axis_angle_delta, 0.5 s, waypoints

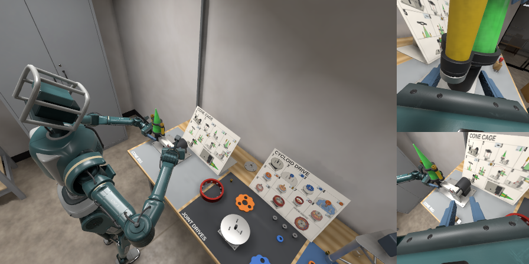R 454 -243 299, 57 58 -58, 71 -70 -1, 32. L 550 100 88, 28 -94 -17, -96 -29 0, 80. Base. Camera 34 -837 1088, 52 53 -67, 75 -66 5

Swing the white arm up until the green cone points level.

right position: 0.0 0.0 0.0
left position: 0.1 -0.2 0.0; rotation: 0.97 -0.05 0.23 0.6; gripper: 5.0
base: 0.0 0.0 0.0
